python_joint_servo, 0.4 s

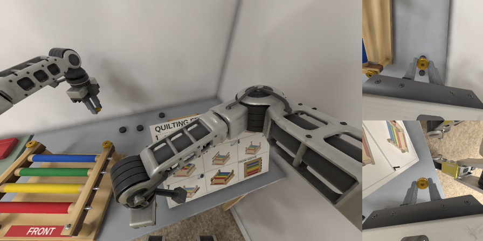R joints 80 -7 -105 112 -105 81 -157, 207 86 86, 0 0 -100, -99 -14 0, 27. L joints 78 46 -74 61 79 -93 102, 553 371 165, 0 0 -100, 100 -4 0, 28. Torso joints 427. Base. Head 0 45. Camera 121 0 523, 71 0 -71, 0 -100 0
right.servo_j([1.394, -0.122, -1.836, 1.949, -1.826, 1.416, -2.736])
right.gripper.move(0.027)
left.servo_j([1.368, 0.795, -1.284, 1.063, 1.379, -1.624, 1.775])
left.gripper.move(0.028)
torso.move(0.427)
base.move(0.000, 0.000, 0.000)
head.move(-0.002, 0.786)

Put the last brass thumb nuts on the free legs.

right.servo_j([1.394, -0.123, -1.836, 1.949, -1.826, 1.416, -2.735])
right.gripper.move(0.017)
left.servo_j([1.368, 0.798, -1.283, 1.066, 1.380, -1.624, 1.776])
left.gripper.move(0.000)
base.move(0.000, 0.000, 0.069)
